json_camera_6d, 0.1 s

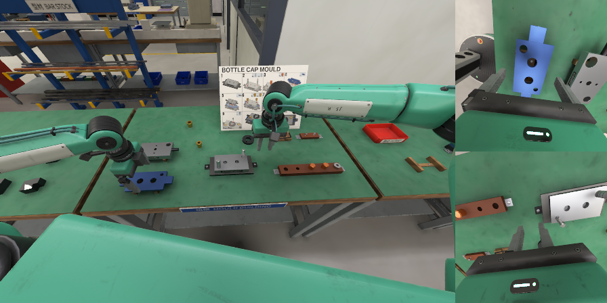R 142 -18 585, 1 64 77, -100 4 -3, 32. L -314 86 554, 0 64 77, -5 -77 64, 107. Camera 549, 0 -64 -77
{"right": {"position": [0.142, -0.018, 0.585], "rotation": [0.052, 0.770, -0.636, -0.999, 0.044, -0.028], "gripper": 0.032}, "left": {"position": [-0.314, 0.086, 0.554], "rotation": [-0.999, 0.037, -0.027, -0.045, -0.767, 0.639], "gripper": 0.107}}

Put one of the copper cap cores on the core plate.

{"right": {"position": [0.196, -0.005, 0.585], "rotation": [0.052, 0.769, -0.637, -0.999, 0.045, -0.028], "gripper": 0.035}, "left": {"position": [-0.315, 0.086, 0.554], "rotation": [-0.999, 0.037, -0.027, -0.046, -0.768, 0.639], "gripper": 0.107}}
